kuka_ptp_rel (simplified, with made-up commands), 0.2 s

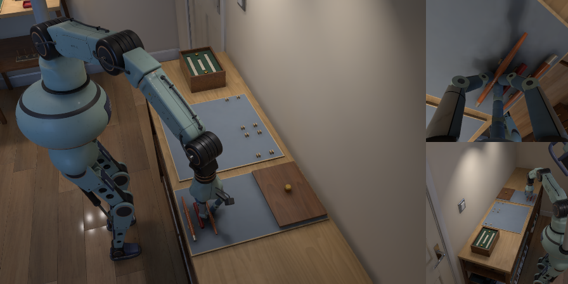R joints 59 70 52 4 56 119, 337 -580 28, 0 0 -100, -100 1 0, 7, tips 0 -15 146, 7 7 143, -7 7 143. Torso joints 319. Base. Camera 178 -1275 952, 19 71 -67, 96 -28 -3

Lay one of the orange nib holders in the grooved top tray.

PTP_REL {A1 0.09, A2 -2.09, A3 0.99, A4 -0.05, A5 1.10, A6 0.01}
GRIP(0.0)
